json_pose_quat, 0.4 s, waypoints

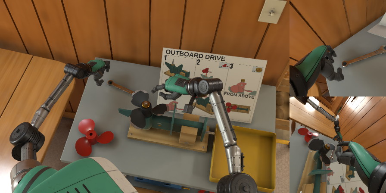R 587 6 270, 2 17 -99, 14 98 17, 0, tips 33 78 95, 29 110 121, 6 40 64, -10 38 59, -22 37 55. L 688 354 58, 10 -25 -96, -99 -4 -10, 27, tips 16 -18 107, 16 -76 107, 6 -44 74, -10 -40 66, -21 -39 60. Base. Camera -72 -208 1417, 47 22 -86, 42 -91 -1
{"right": {"position": [0.587, 0.006, 0.270], "rotation": [0.004, 0.071, 0.994, 0.084], "gripper": 0.000, "thumb": [0.033, 0.078, 0.095], "index": [0.029, 0.110, 0.121], "middle": [0.006, 0.040, 0.064], "ring": [-0.010, 0.038, 0.059], "little": [-0.022, 0.037, 0.055]}, "left": {"position": [0.688, 0.354, 0.058], "rotation": [0.053, 0.711, -0.690, 0.124], "gripper": 0.027, "thumb": [0.016, -0.018, 0.107], "index": [0.016, -0.076, 0.107], "middle": [0.006, -0.044, 0.074], "ring": [-0.010, -0.040, 0.066], "little": [-0.021, -0.039, 0.060]}, "base": [0.000, 0.000, 0.000]}

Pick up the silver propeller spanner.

{"right": {"rotation": [0.002, 0.075, 0.994, 0.085], "thumb": [0.032, 0.078, 0.095], "middle": [0.006, 0.041, 0.063]}, "left": {"position": [0.698, 0.319, 0.017], "rotation": [0.049, 0.690, -0.718, 0.080], "gripper": 0.028, "thumb": [0.016, -0.017, 0.107]}, "base": [0.000, 0.000, -0.001]}
